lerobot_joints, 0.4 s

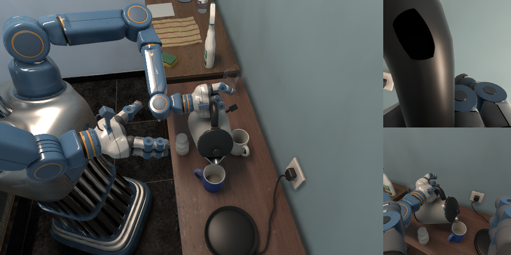R joints -9 22 -6 139 -46 -50 92, 473 -14 412, 68 69 -23, 71 -70 0, 115, tips 0 -72 116, 15 70 117, -15 70 117. L joints 46 80 52 107 163 88 -41, 640 232 291, 93 37 5, -22 42 88, 0, tips 0 20 119, 16 10 59, -15 9 58. Torso joints 320. Camera 660 -314 899, -14 55 -82, 97 25 0
{"right_j1.pos": -9.0, "right_j2.pos": 22.1, "right_j3.pos": -6.4, "right_j4.pos": 138.8, "right_j5.pos": -46.2, "right_j6.pos": -50.1, "right_j7.pos": 91.9, "right_grip.pos": 100, "right_thumb_x.pos": 0.0, "right_thumb_y.pos": -71.6, "right_thumb_z.pos": 115.8, "right_index_x.pos": 15.3, "right_index_y.pos": 70.4, "right_index_z.pos": 117.4, "right_middle_x.pos": -15.3, "right_middle_y.pos": 70.4, "right_middle_z.pos": 117.4, "left_j1.pos": 45.8, "left_j2.pos": 80.5, "left_j3.pos": 52.3, "left_j4.pos": 107.2, "left_j5.pos": 163.2, "left_j6.pos": 87.7, "left_j7.pos": -40.8, "left_grip.pos": 0, "left_thumb_x.pos": 0.0, "left_thumb_y.pos": 20.2, "left_thumb_z.pos": 118.7, "left_index_x.pos": 15.6, "left_index_y.pos": 10.3, "left_index_z.pos": 59.0, "left_middle_x.pos": -15.3, "left_middle_y.pos": 9.0, "left_middle_z.pos": 57.9, "t1.pos": 319.6}

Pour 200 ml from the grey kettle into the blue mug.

{"right_j1.pos": -9.0, "right_j2.pos": 22.0, "right_j3.pos": -6.4, "right_j4.pos": 139.0, "right_j5.pos": -46.2, "right_j6.pos": -50.2, "right_j7.pos": 91.9, "right_grip.pos": 100, "right_thumb_x.pos": 0.0, "right_thumb_y.pos": -71.6, "right_thumb_z.pos": 115.8, "right_index_x.pos": 15.3, "right_index_y.pos": 70.4, "right_index_z.pos": 117.4, "right_middle_x.pos": -15.3, "right_middle_y.pos": 70.4, "right_middle_z.pos": 117.4, "left_j1.pos": 45.5, "left_j2.pos": 80.2, "left_j3.pos": 52.9, "left_j4.pos": 107.5, "left_j5.pos": 164.8, "left_j6.pos": 87.1, "left_j7.pos": -42.9, "left_grip.pos": 11, "left_thumb_x.pos": 0.0, "left_thumb_y.pos": 20.1, "left_thumb_z.pos": 119.4, "left_index_x.pos": 16.7, "left_index_y.pos": -23.4, "left_index_z.pos": 29.3, "left_middle_x.pos": -19.3, "left_middle_y.pos": -25.0, "left_middle_z.pos": 28.9, "t1.pos": 319.9}
